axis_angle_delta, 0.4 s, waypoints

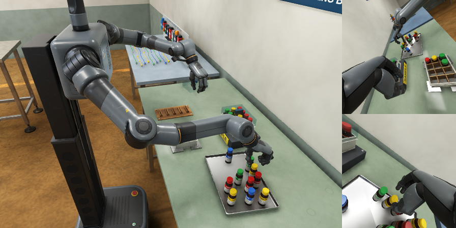R 716 -339 105, 0 1 -100, 100 1 0, 36, tips 16 20 124, 26 73 124, 6 73 125, -13 40 67. L 549 81 232, 0 -1 -100, -57 82 -1, 21, tips 17 -29 123, 25 -66 124, 6 -65 125, -13 -40 66. Base. Camera 298 -980 797, 9 83 -56, 99 -11 -1

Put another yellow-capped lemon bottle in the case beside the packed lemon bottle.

right position: 0.1 0.0 -0.2; rotation: -0.69 -0.48 0.54 0.1; gripper: 3.4; thumb: 0.0 0.3 0.0; index: 0.0 -0.2 0.0; middle: 0.0 -0.3 -0.1; ring: 0.0 0.0 0.0
left position: 0.0 0.0 0.0; gripper: 2.1; thumb: 0.0 0.0 0.0; index: 0.0 0.0 0.0; middle: 0.0 0.0 0.0; ring: 0.0 0.0 -0.1
